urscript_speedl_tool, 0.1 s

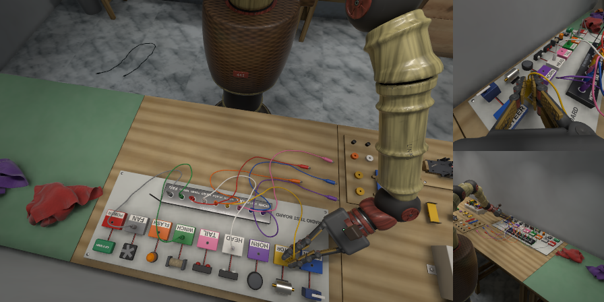R 163 616 -23, -77 48 -42, -48 -2 87, 11. Base. Camera 680, -1 91 42, 100 1 0

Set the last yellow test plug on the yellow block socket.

speedl(in_tool([0.001, -0.004, 0.010, 0.00, 0.00, 0.00]), a=5)
rq_move(255)
set_base([0.000, 0.000, 0.00])
